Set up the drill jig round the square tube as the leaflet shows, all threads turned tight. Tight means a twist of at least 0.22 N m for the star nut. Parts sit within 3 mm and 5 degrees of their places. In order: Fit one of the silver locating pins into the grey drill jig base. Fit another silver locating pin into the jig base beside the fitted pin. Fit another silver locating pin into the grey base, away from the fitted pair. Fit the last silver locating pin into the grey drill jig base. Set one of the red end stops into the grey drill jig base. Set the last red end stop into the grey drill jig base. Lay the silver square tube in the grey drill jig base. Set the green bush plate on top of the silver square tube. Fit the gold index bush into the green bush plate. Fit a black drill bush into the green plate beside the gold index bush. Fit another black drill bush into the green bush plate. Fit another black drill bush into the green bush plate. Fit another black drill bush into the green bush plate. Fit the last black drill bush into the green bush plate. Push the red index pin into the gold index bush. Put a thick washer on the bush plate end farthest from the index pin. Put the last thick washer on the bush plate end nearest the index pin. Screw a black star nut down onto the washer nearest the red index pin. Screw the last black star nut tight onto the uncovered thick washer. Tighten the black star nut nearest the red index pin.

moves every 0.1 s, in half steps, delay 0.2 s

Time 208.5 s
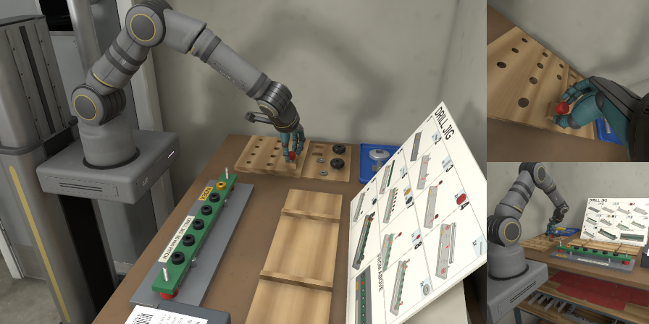C528 R529618480500600500561500579032t513517605i520561606m506562606e450529468

Rt500506500i500494500m500494500
Rt500506500i500494500m500494500
Rt500501499i500494499
Rt500506498i499498499m500497498
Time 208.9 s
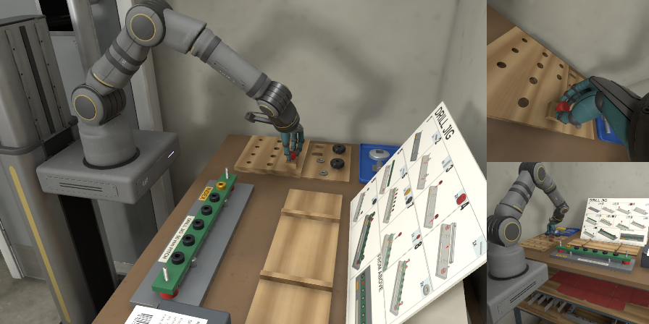C528 R529618480500600500561500579017t513524605i520554606m506554606e450529468

Rt501513496i499496498m499495497
Rt502519494i498494498m499493496
Rt502519494i499493498
R501490498
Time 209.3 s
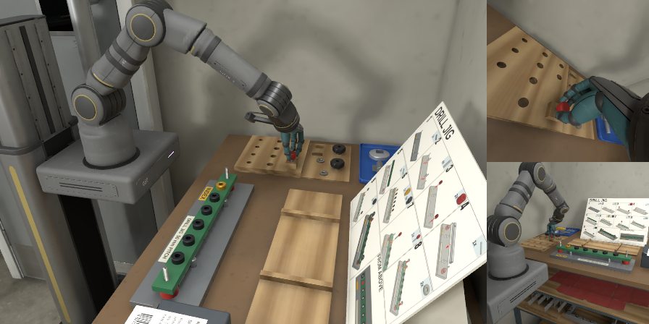C528 R529618480500600500561500579015t513525605i520552605m505553605e450529468

R501472498t501517494i499492497m500492496
R500452497500502500500
R495434496500504500500
R480426484500510500500
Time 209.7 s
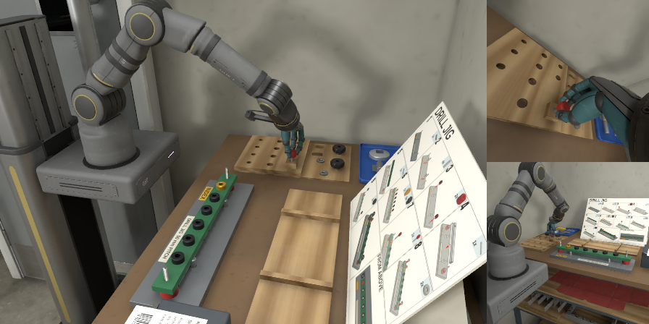C528 R529616480500600500561500579014t513526604i521552605m505553605e450528468

R456422462500518500500
R429428441500526500500
R405440423500530500500
R393454413500534500500
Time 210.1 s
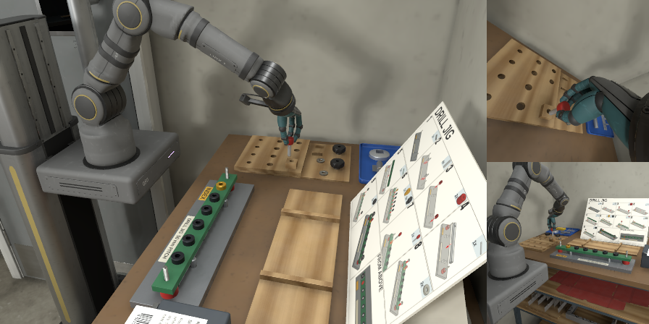C528 R525604477500600500566500576014t513526604i521552605m505553605e444523470

R385464407502534501500
R383472403502534501500
R382478401500534503500
R383484403499534502500
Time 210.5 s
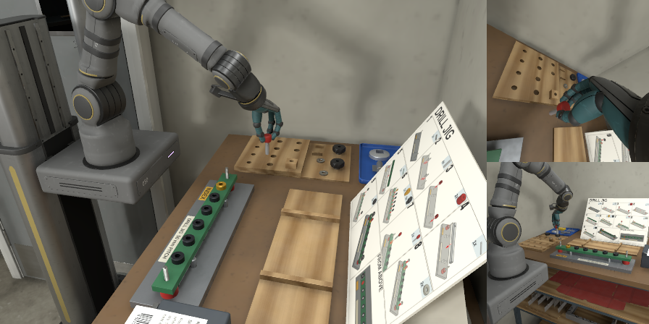C528 R509597464501600500578499563014t513526604i521552605m505553605e428515472

R387490408499534502500
R402506420500530500500
R429528441502524501500
R457540464502518501500
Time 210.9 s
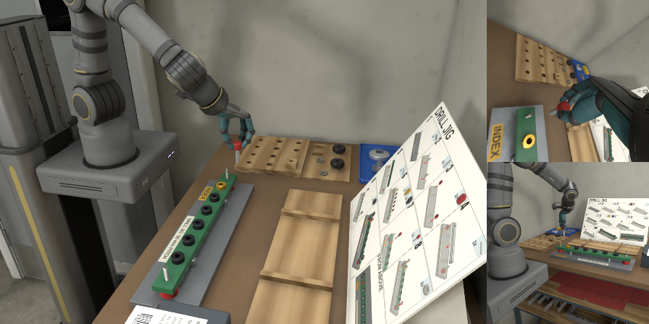C528 R491594449501600500588500547014t512526604i521552605m505553605e416511476

R479542481
R492532491
R497518498499502502500
hold
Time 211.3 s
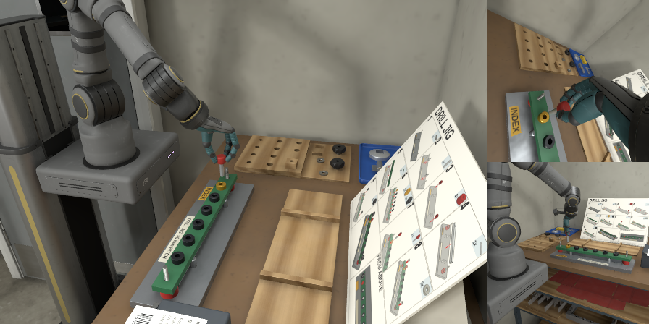C528 R484600443501600501592499539014t512526604i521552605m505553605e413511476

R500502500
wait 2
R498502499
R497506498500500497500
R497512498
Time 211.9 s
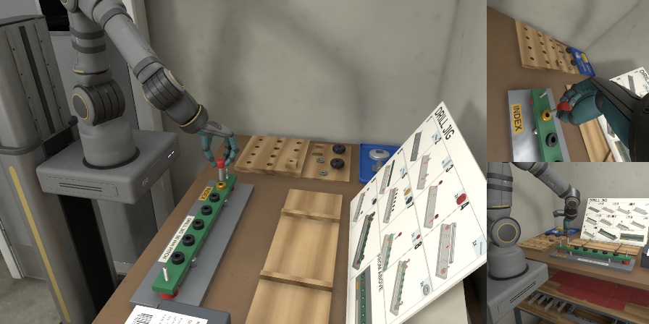C528 R483601443500600500592500538014t512526604i521552605m505553605e414511476

R498516499
R500518500
R501516498
hold
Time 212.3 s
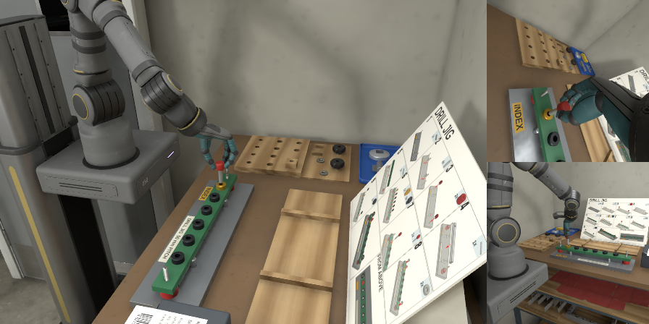C528 R483603443501600500592499538014t512526604i521552605m505553605e414511475

R501506498
hold
hold
R500500500
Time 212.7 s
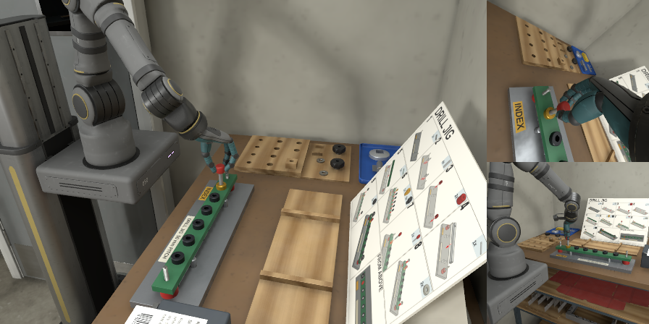C528 R483605443501600500592499538014t512526604i521552605m505553605e415512474

hold
R500502500
R501514498
R501528498
R501534498
R501530498
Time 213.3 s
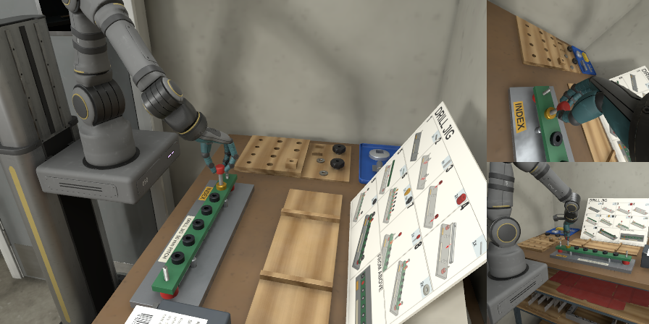C528 R483606443501600500592499538014t512526604i521552605m505553605e416512474

R500520500
hold
hold
Rt502516494i498491497m500492497
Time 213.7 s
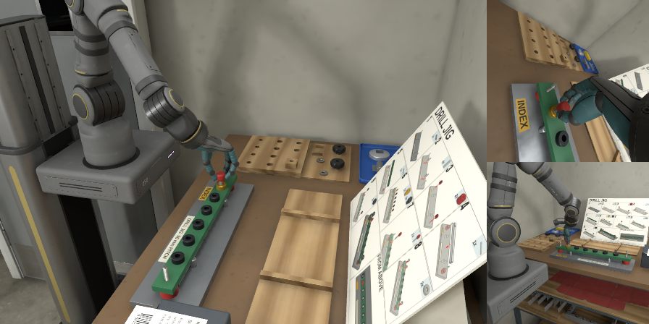C528 R483610443501600500592499538014t512526604i521552605m505553605e418512472

hold
hold
R501506498
R501510498
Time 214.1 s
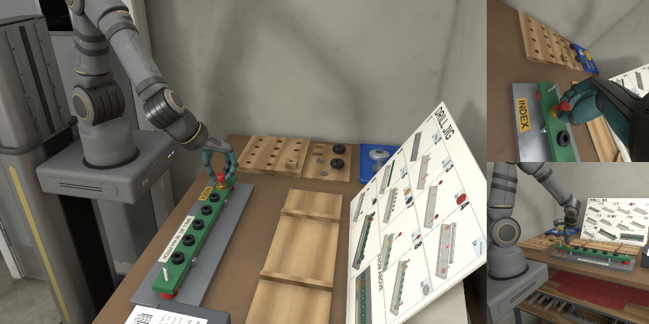C528 R483611443501600500592499538014t513526604i521552605m506553605e418512472

R501512498
R501510498
hold
hold
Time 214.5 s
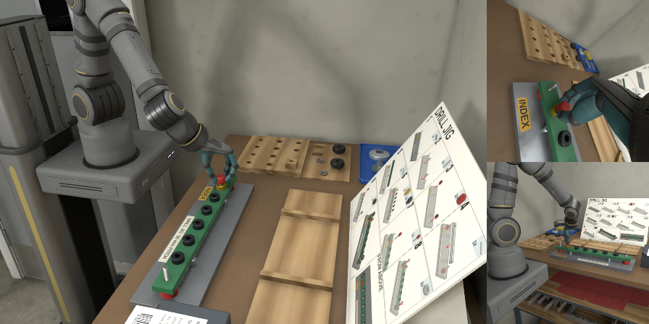C528 R483612443501600500592499538014t513526604i521552605m506553605e419513471

R500502500
hold
R500500500
hold
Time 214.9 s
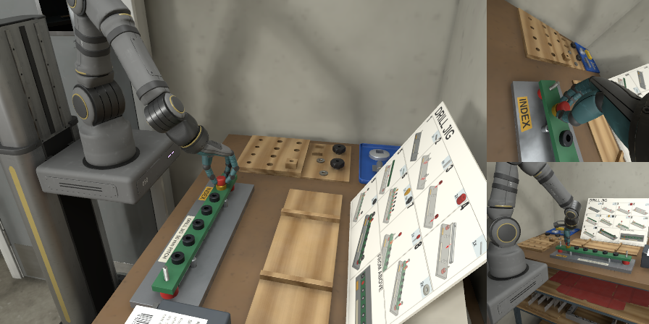C528 R483613443501600500592499538014t513526604i521552605m506553605e420513471

Rt502512497i498493498m499494498
Rt501504499i499498499m500498499
Rt500499500i500501500m500501500
Rt500499500
Rt500499500i500502500m500502500
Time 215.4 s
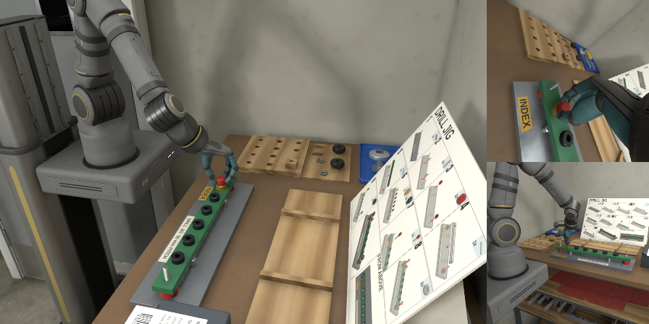C528 R483613443501600500592499538015t513525604i520553605m505554605e420513471

Rt500498500i500502500m500503500
Rt500495500i500506500m500506500
Rt500495500m500504500
hold
hold
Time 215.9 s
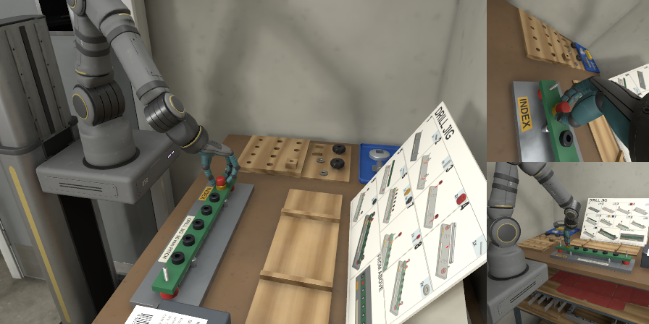C528 R483613443501600500592499538025t512521604i520558605m506559605e420513471

R501498498
R501488498
R500476500
R500466500
R500462500
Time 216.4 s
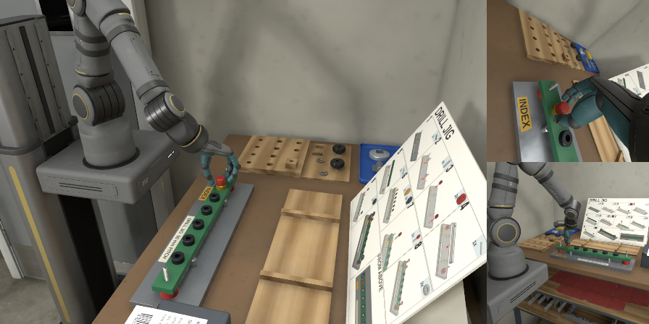C528 R483612443501600500592499538029t512519604i520560605m506560605e419513471

R501470498
hold
hold
hold
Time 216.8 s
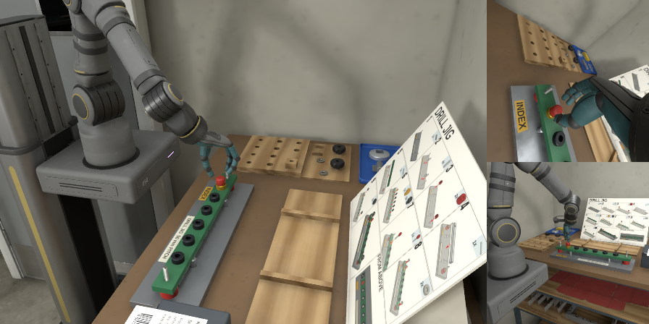C528 R483607443501600500592499538029t512519604i520560605m506560605e416512473

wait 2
Rt500499500i499502500
Rt500493501i498509502m499492495
Rt500483501i497517501m499483482
Rt501478500i495522499m499478467
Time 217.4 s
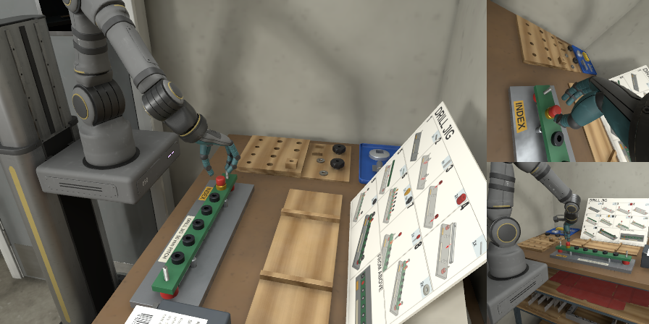C528 R483606443501600500592499538030t512518604i520561605m506560605e416512474

Rt500479498i495520497m500486464
Rt500485498i497512498m500494479
Ri497505498m501498492
Rm501500496
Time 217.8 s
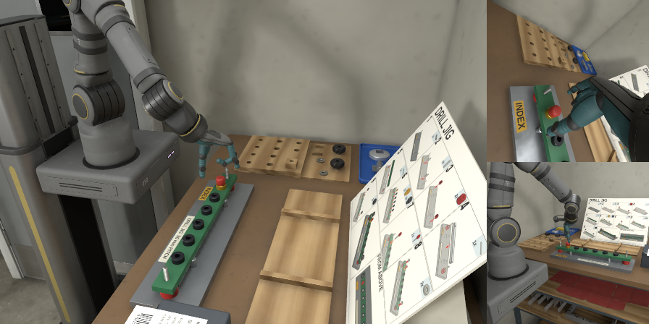C528 R483606443501600500592499538054t513495605i515586605m504537568e416512474

hold
R509500505t500505501i500496501
R525502510500504500500t500509500i500491495
R551506522500510500500t500512495i500490491
